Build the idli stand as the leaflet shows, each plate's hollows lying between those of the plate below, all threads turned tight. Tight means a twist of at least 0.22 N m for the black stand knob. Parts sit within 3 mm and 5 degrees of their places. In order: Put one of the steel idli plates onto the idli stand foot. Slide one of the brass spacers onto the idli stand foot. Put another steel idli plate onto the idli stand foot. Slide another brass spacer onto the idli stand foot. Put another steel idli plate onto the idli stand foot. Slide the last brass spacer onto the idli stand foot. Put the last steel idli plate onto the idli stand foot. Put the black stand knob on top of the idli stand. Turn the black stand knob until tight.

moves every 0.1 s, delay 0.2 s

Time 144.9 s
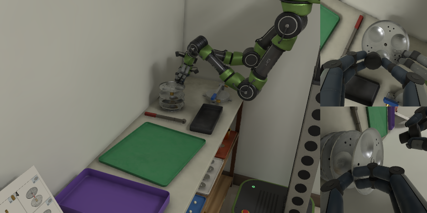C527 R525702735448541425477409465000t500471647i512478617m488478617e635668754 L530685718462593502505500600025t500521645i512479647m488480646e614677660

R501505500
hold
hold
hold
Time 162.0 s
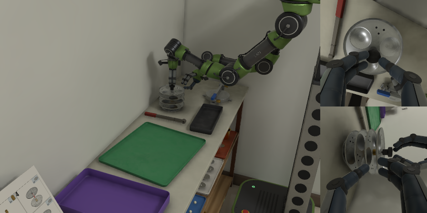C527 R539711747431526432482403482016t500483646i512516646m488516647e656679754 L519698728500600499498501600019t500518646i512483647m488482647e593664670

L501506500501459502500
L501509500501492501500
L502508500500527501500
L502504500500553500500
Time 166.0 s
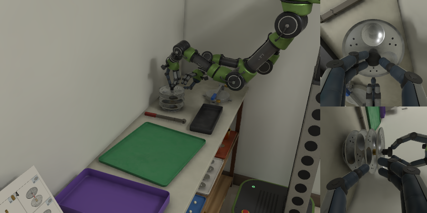C527 R539711747431526432482403482016t500483646i512516646m488516647e656678754 L518700728500600500443500582020t500519645i512482647m488483646e599668669

L502502499501576499500
L503502499501576499500t500498500
L503501498501573499500
L503497498501554499500
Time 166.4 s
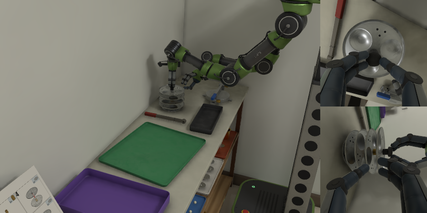C527 R539711747431526432482403482016t500483646i512516646m488516647e656678754 L518700728499600499517501599020t500520645i512482647m488483646e591662671

L503492498500528498500
L502492498500491499500t500497500
L502493499500460499500
L501496499500439500500t500499500
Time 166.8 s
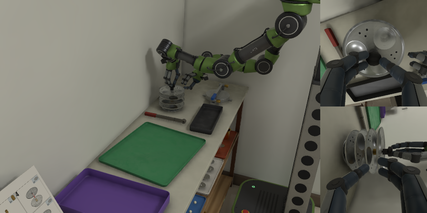C527 R539712747431526432481403482016t500483646i512516646m488516647e656679754 L519700728500600500572500569019t500519646i512482647m488482646e583654674

L502497500501430500500t500501500
L501498500501427500500
L501499501501426500500
L500499501501426501500
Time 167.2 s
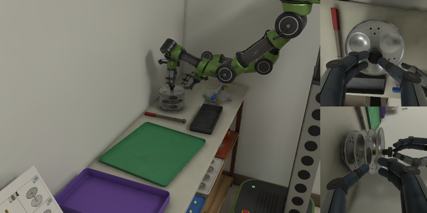C527 R539711747431526432482403482016t500483646i512516646m488516647e656679754 L518698727500600499528501596018t500517646i512482647m488482646e589660671

L500500501501429501500
L500504501501448502500
L501508500501474502500
L502509500500510501500
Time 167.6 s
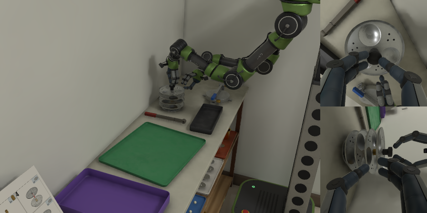C527 R539711747431526432481403482016t500483646i512516646m488516647e656678754 L518699727501600499450501587019t500518646i512482647m488482646e598667670

L502506499500541500500
L502503499500561500500
L502503499500571500500
L502503499500575500500
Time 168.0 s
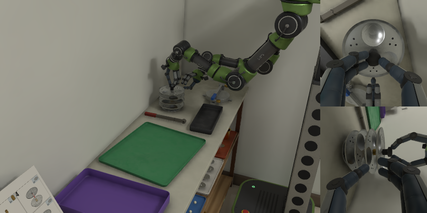C527 R539711747431526432482403482016t500483646i512516646m488516647e656678754 L518700728500600500443500582019t500519645i512482647m488483646e599668669

L503503499500576499500
L503503499500577499500
L503502499501573498500m500499501
L503497498501554498500
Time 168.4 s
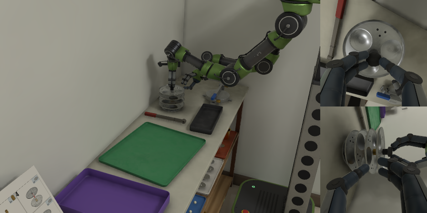C527 R539711747431526432482403482016t500483646i512516646m488516647e656678754 L518700728499600499517501599020t500519645i512482647m488483646e591662671

L503492498501528498500
L503492498500491499500
L502493499500461499500m500501499
L502496499500440500500
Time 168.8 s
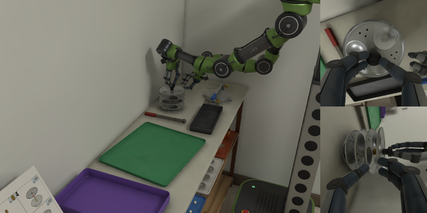C527 R539712747431526432481403482016t500483646i512516646m488516647e656679754 L519700728499600500572500570020t500519646i512482647m488482647e583653675

L501497500501430500500
L501499500501426500500
L501499501501425500500
L501499501501425501500
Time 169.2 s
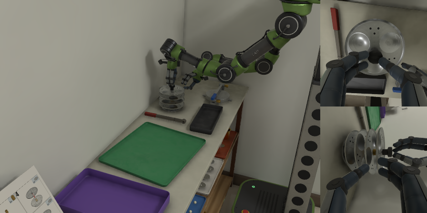C527 R539711747431526432482403482016t500483646i512516646m488516647e656679754 L519699727500600499528501596019t500519646i512482647m488483646e589660671

L500499501501429501500
L500504501501449502500
L500508500501474502500
L501509500500511501500
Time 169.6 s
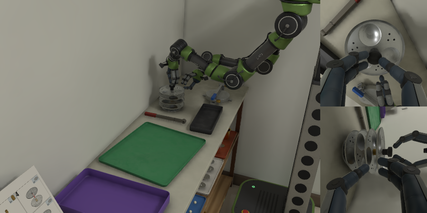C527 R539711747431526432481403482016t500483646i512516646m488516647e656678754 L518699727501600499449501586019t500519646i512482647m488483646e598667670

L502506499500541500500
L502503499500561500500
L502503499500571500500m500499501
L502503499500575500500
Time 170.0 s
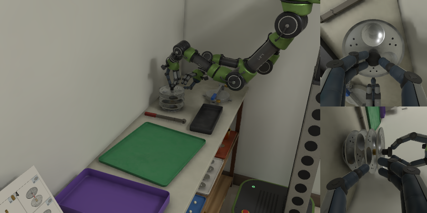C527 R539711747431526432482403482016t500483646i512516646m488516647e656678754 L518700728500600500450500587019t500519645i512482647m488483646e598667669

L503503499500576499500
L503503499501577499500
L503502499501573498500
L503497498501554498500
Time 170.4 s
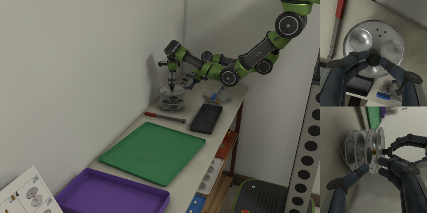C527 R539711747431526432482403482016t500483646i512516646m488516647e656678754 L518700728499600499517501599020t500519645i512482647m488482647e591662671

L503492498500528498500
L503492498500491499500
L502493499500460500500
L502496499500439500500
